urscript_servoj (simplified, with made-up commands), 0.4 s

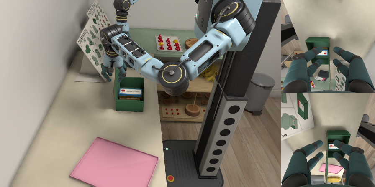R joints 97 55 -116 101 99 -61 -137, 476 -218 1006, 0 21 -98, -100 3 0, 25, tips 19 -21 131, 19 21 131, -19 21 131, -19 -21 131. L joints 47 29 -51 94 62 -95 -133, 487 100 1004, -1 -21 -98, 100 -3 -1, 26, tips 19 21 131, 19 -21 131, -19 -21 131, -19 21 131. Torso joints 833. Base. Camera 403 960 1558, -3 -80 -60, -100 1 5
right: servoj([1.6908, 0.9558, -2.0227, 1.7631, 1.7333, -1.0600, -2.3925])
right: rq_move(198)
right: set_thumb([0.019, -0.021, 0.131])
right: set_index([0.019, 0.021, 0.131])
right: set_middle([-0.019, 0.021, 0.131])
right: set_ring([-0.019, -0.021, 0.131])
left: servoj([0.8253, 0.5120, -0.8981, 1.6452, 1.0836, -1.6657, -2.3204])
left: rq_move(196)
left: set_thumb([0.019, 0.021, 0.131])
left: set_index([0.019, -0.021, 0.131])
left: set_middle([-0.019, -0.021, 0.131])
left: set_ring([-0.019, 0.021, 0.131])
set_torso([0.833])
set_base([0.000, 0.000, 0.0000])

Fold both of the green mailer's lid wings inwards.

right: servoj([1.6772, 0.9359, -2.0166, 1.7410, 1.7325, -1.0435, -2.3933])
right: set_middle([-0.019, 0.022, 0.131])
left: servoj([0.8300, 0.4940, -0.9050, 1.6180, 1.0703, -1.6481, -2.3282])
left: rq_move(193)
left: set_thumb([0.019, 0.022, 0.131])
left: set_index([0.019, -0.022, 0.131])
left: set_middle([-0.019, -0.022, 0.131])
